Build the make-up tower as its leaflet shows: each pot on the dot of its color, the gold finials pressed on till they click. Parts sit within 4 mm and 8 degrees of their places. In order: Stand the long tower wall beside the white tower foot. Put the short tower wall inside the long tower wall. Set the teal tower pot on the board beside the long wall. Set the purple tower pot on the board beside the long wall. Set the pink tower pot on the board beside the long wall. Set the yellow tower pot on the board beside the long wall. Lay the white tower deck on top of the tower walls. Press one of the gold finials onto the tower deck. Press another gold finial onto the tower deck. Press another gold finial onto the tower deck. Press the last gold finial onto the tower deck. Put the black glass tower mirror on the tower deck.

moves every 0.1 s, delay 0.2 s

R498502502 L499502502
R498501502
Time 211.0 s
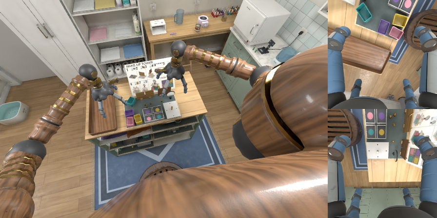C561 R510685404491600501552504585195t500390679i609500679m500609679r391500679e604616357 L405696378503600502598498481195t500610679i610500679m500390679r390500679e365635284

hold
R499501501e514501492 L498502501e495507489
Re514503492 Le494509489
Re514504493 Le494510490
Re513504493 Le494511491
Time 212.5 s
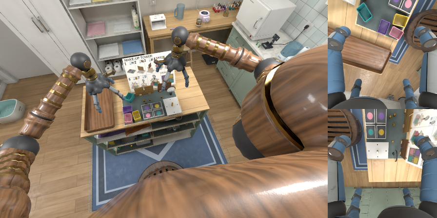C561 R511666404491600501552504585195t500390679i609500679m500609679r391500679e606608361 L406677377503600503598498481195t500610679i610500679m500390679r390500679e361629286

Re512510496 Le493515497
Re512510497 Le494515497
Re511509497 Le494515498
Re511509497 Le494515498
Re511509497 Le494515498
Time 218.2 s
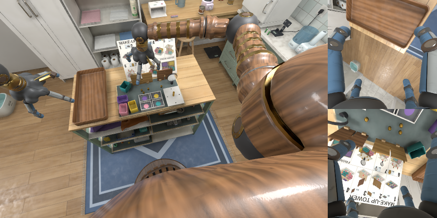C561 R463662427491594533402486512175t500403679i643500660m500597679r357500660e568580387 L351642353481591536595526485195t500610679i610500679m500390679r390500679e329601237

R485535506507479492500e490498502
R490534504505483494500
R496529503503490496500
R499519502501496498500 L500501502
R501509501500499500500
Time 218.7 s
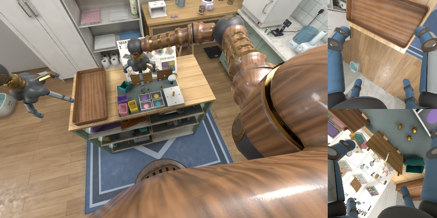C561 R456677429490591540403500477175t500403679i643500660m500597679r357500660e558583388 L351642353481591536595526485195t500610679i610500679m500390679r390500679e329601237

hold
hold
hold
hold
R499503503
R499504504 L500502504
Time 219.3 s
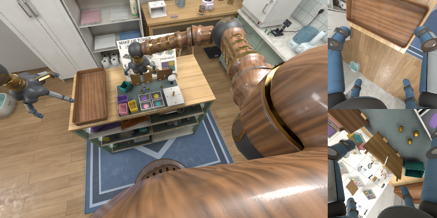C561 R456679429490591540403500476175t500403679i643500660m500597679r357500660e558584388 L351641353481591536595526485195t500610679i610500679m500390679r390500679e329601237

L500503504
R500503503
hold
hold
R500503502
R499510503
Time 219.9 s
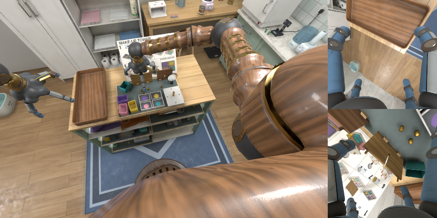C561 R456680430490591540403500476175t500403679i643500660m500597679r357500660e558585388 L351642354481591536595526485195t500610679i610500679m500390679r390500679e329601238

R498517503500501500500
R498521503
R499521502t500503500i503500498m500498500r497500497e504502499
R499518501t500505500m500496500
R500514502t500505500m500496500
